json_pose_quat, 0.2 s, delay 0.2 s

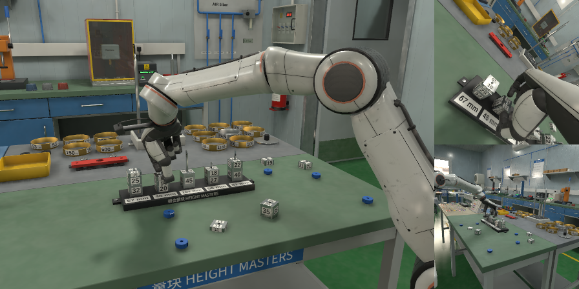R 691 313 834, 0 -19 -98, 100 2 0, 27, tips 24 32 155, 24 100 156, 9 62 102, -14 56 88, -31 56 79. Base. Camera -243 532 1219, 89 -36 -29, -38 -93 1
{"arm": {"position": [0.691, 0.313, 0.834], "rotation": [0.069, 0.696, 0.711, -0.068], "gripper": 0.027, "thumb": [0.024, 0.032, 0.155], "index": [0.024, 0.100, 0.156], "middle": [0.009, 0.062, 0.102], "ring": [-0.014, 0.056, 0.088], "little": [-0.031, 0.056, 0.079]}, "base": [0.000, 0.000, 0.000]}

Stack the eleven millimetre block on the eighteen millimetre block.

{"arm": {"position": [0.667, 0.304, 0.875], "rotation": [0.062, 0.722, 0.686, -0.064], "thumb": [0.024, 0.032, 0.154], "index": [0.024, 0.101, 0.156], "middle": [0.009, 0.062, 0.105], "ring": [-0.014, 0.057, 0.093], "little": [-0.030, 0.056, 0.083]}}
